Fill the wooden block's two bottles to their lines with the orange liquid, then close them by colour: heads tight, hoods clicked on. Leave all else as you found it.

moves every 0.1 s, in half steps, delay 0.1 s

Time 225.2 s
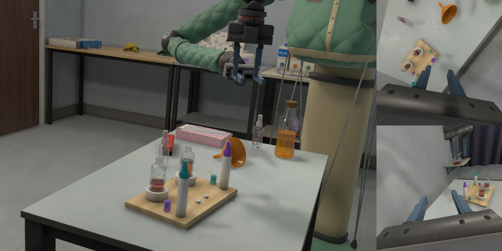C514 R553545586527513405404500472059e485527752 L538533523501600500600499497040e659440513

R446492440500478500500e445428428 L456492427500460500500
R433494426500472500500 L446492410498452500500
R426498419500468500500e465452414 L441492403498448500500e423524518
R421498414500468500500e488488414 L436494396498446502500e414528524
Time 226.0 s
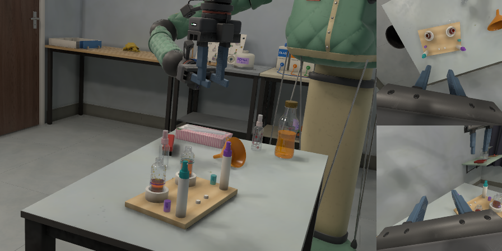C514 R522546553564514424424500435059e480522721 L513534484501600501577499564040e632448521

R424516419500470500500 L457516429498458500500e388560553
R424520419500470500500 L470516451498470502500
R426520421500470502500 L484508470498482502500
R433522428500472502500e554494326 L498502488
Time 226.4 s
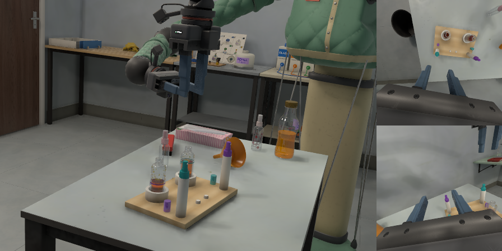C514 R505551537580513441440500420059e486525693 L505537472501600501560499580040e619454527

R448518440500476502500e561488337
R467516461500482500500
R479508477500490502500
hold
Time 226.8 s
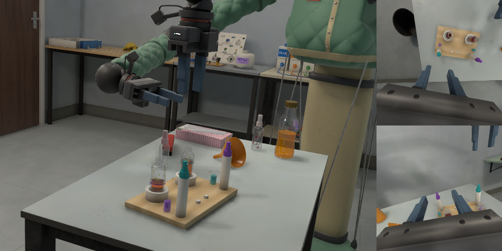C514 R496555527587513452452500412059e493522672 L505537472501600500560499580040e618454527

R498498500
hold
R502496500500500500500
hold
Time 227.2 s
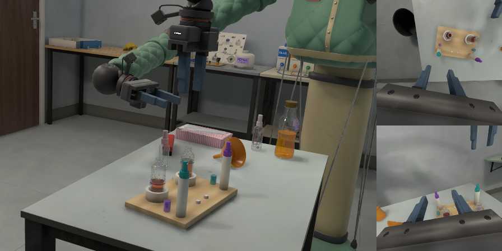C514 R496555527587514452452500412059e494522671 L505537472501600500560499580040e618454527

hold
hold
L504496503
R504494503
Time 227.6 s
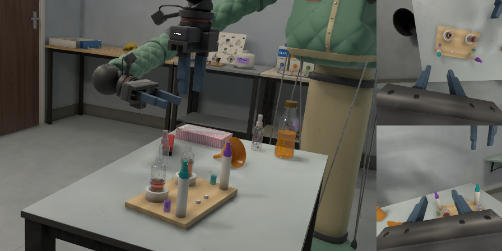C514 R496555527587514452452500412059e494522670 L505537472501600500560499580040e618454527

hold
hold
hold
R502498502 L504498503
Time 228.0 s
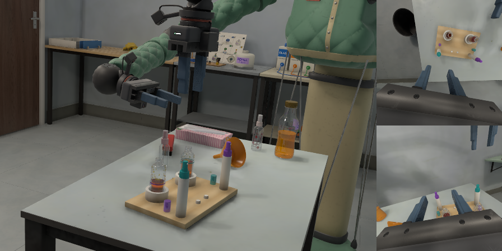C514 R496555527587514452452500412059e494522671 L505537472501600500560499580040e618454527

R504506503e515504468 L504506503e460540525
R504520503e515518468 L504520503e460552525
R502534502e517534468 L504536503500498500500e460568525
R500544502e519542464 L502544500e460574525
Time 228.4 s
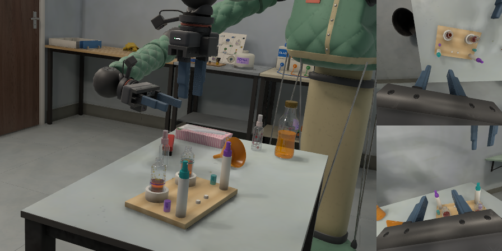C514 R496559527587514452452500412059e493526671 L505542472501600500559499580040e618459528

R502550502e519544464 L502548500e460578525
R504548501e519542466 L504546503e460576525
R504542501e517540466 L504542503e462574523
R504538503e517540468 L504538503e462572523
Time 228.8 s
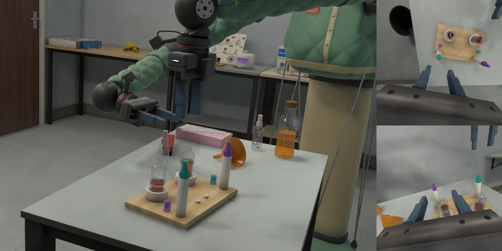C514 R496570527587514452452500412059e494536670 L505553472501600500559499581040e618469528

R502536502e517538468 L504536503e462570523
R502538502e517538468 L504538503e462570523
R502538502e515538468 L504538503e462572523
R502538502e515538468 L502538502e462570523
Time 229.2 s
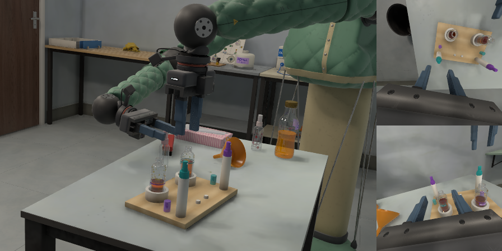C514 R496579527587514452452500412059e494544670 L505561472501600500559499581040e618478528

R502540502e517540468 L504540503e462572523
R502538500e517538468 L504538503e462570523
R502536502e514538470 L504536503e465568521
R502528502e512538473 L502528502e465564521
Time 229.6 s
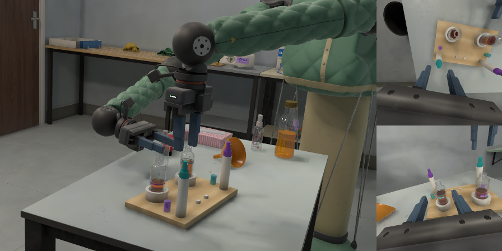C514 R496587527587514452452500412059e494553670 L505570472501600500559499581040e618486528

R502516502e512526473 L502514502e465552521
hold
L504496503
hold
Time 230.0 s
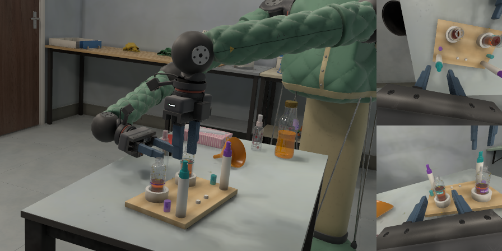C514 R496590527587514452452500412059e493557671 L505572472501600500559499581040e618489528

hold
hold
hold
hold
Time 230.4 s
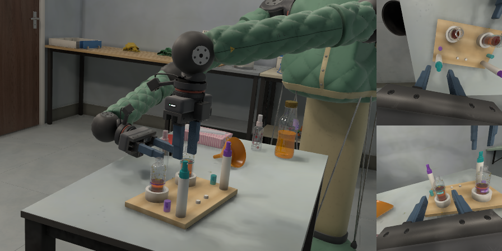C514 R496590527587514452452500412059e494557670 L505572472501600500559499581040e618490528

hold
hold
hold
R508498497 L504502501
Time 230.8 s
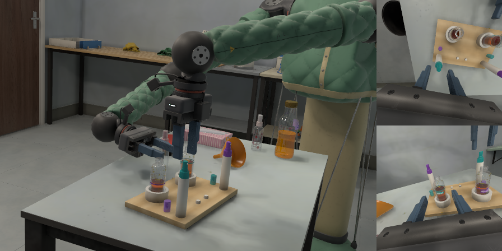C514 R496590527587514452452500412059e493557670 L505572472501600500559499581040e618489528

R517502492 L504508501
R530506486 L506516501
R541510479 L506522501
R548510476 L506528501
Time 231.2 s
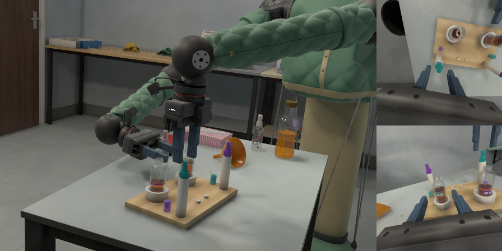C514 R502591524587513452452500412059e496558668 L506576472501600500559499581040e618492528

R545512478 L506530501
R541510481502500500500 L506528501
R532508484 L504522503498500502500
R521502491 L501514504
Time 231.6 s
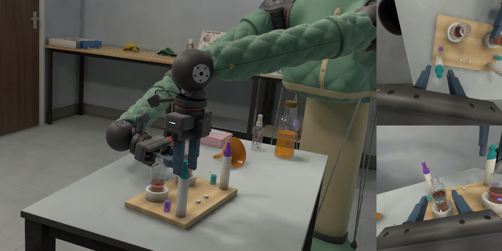C514 R510594519587514453452500412059e499560665 L506582472500600500559500581040e617496528

R515500496 L502508502
R508498499e514494472 L502502502
Re512492471
hold
